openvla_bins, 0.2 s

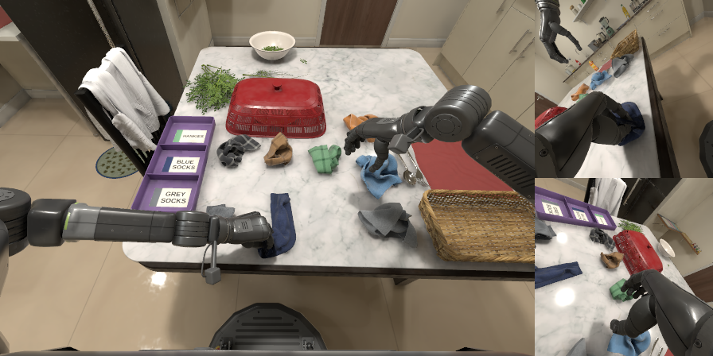R 232 -48 580, 0 60 80, -57 -66 49, 57, tips 15 11 124, 21 82 125, 4 83 125, -13 83 122, -27 85 109. L -9 178 636, 25 52 82, -92 38 3, 0, tips 16 -44 123, 24 -56 126, 2 -49 126, -13 -47 122, -28 -49 110. Base. Head 0 52. Camera 643, 0 -60 -80

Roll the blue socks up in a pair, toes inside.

128 128 128 128 128 128 149 128 128 128 128 128 128 128 128 128 128 128 128 128 128 128 132 126 129 128 128 128 1 126 149 138 129 115 134 127 117 132 128 122 128 127 121 129 128 128 128 128 128
